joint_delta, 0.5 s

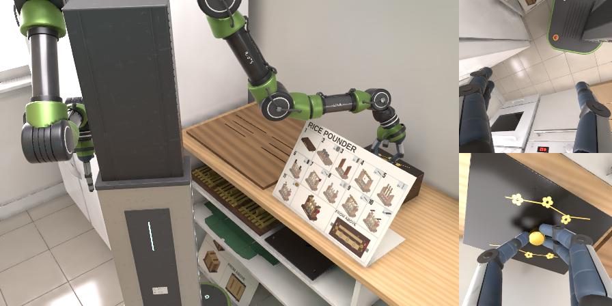R joints 83 21 70 -24 -59 -138, 110 -789 122, 3 1 -100, 48 87 2, 14, tips 0 -16 145, 12 14 145, -12 16 146. L joints 3 -49 131 0 -108 0, 144 223 124, 25 1 -97, -97 -5 -25, 126, tips 0 75 145, 12 -74 147, -12 -74 147. Torso joints 836. Base. Camera -1080 -183 987, 83 -5 -56, -7 -100 -2

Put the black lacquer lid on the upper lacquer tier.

R500499502501499499505t500497500i500503500m500503500 L501500500500500499500 B500500500
